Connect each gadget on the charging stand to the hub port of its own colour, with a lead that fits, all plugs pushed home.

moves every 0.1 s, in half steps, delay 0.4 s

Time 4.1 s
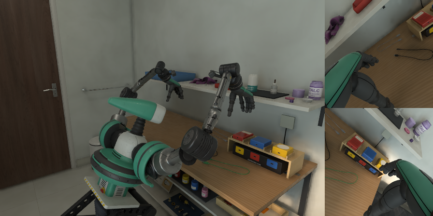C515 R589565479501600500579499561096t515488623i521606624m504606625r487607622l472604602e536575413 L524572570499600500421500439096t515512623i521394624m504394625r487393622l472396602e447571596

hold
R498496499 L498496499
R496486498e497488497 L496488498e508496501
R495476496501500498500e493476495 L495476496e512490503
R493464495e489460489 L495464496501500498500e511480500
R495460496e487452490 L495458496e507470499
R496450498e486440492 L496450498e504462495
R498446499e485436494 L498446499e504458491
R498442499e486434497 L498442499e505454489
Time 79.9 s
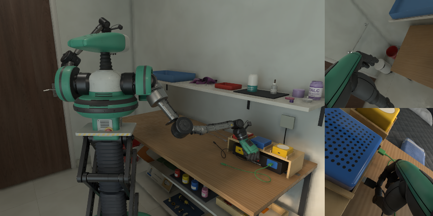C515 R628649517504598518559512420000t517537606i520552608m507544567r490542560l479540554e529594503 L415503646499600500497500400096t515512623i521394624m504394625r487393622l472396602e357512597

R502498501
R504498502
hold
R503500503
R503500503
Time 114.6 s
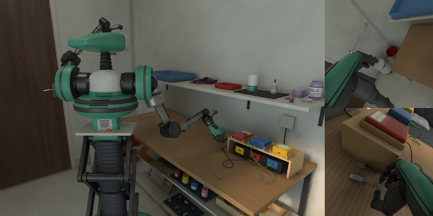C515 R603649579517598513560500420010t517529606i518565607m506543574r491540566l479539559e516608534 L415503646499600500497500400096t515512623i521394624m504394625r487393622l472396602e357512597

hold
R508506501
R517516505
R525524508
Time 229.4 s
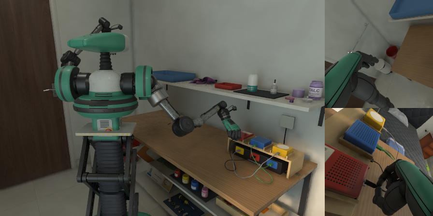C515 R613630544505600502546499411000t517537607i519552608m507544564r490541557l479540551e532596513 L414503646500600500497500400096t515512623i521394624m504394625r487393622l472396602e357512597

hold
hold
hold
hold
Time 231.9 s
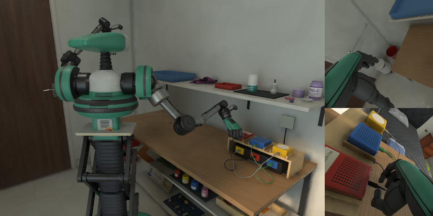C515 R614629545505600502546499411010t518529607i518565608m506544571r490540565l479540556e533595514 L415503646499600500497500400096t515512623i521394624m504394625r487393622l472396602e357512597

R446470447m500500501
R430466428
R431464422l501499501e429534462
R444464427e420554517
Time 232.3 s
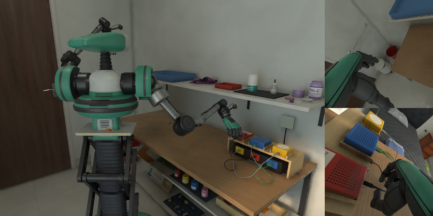C515 R611626543505600502546499411009t518530607i518565607m506544574r490540566l478540559e532596511 L415503646499600500497499400096t515512623i521394624m504394625r487393622l472396602e357512597

R452464433e423560550
R467448434e448546574
R480436438497502501500e480530580
R489446448e495516569
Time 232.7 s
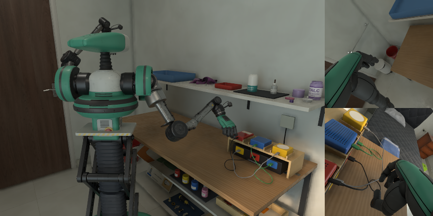C515 R598619528505600502546500411009t518530607i518565607m506544574r490540566l479539560e518602505 L414503646499600500497500400096t515512623i521394624m504394625r487393622l472396602e357512597

R491468464e499508545
R495486481e498504521
hold
hold
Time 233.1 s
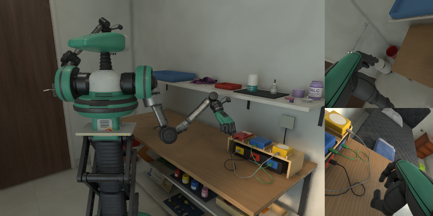C515 R593609516505600502545500411009t518530607i518565607m506544574r490540566l479539560e511609519 L414503646499600500497499400096t515512623i521394624m504394625r487393622l472396602e357512597

hold
hold
hold
hold
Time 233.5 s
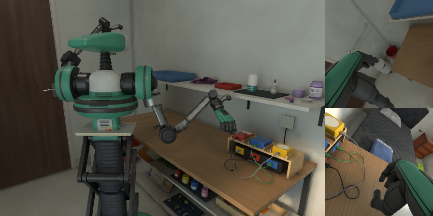C515 R592607514504600502545500411009t518530607i518565607m506544574r490540566l479539560e511610521 L414503646499600500497500400096t515512623i521394624m504394625r487393622l472396602e357512597

hold
hold
hold
hold
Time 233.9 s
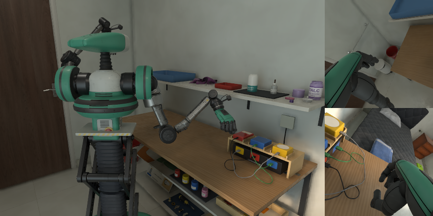C515 R592607514504600502545500411009t518530607i518565607m506544574r490540566l479539560e511610521 L415503646499600500497500400096t515512623i521394624m504394625r487393622l472396602e357512597

R500500500
hold
hold
hold
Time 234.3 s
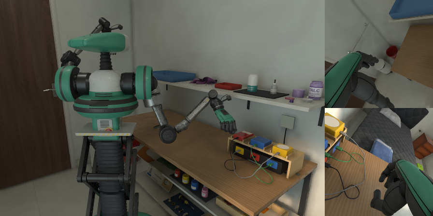C515 R592607514504600502545499411009t518530607i518565607m506544574r490540566l479539560e511610521 L415503646499600500497500400096t515512623i521394624m504394625r487393622l472396602e357512597

done
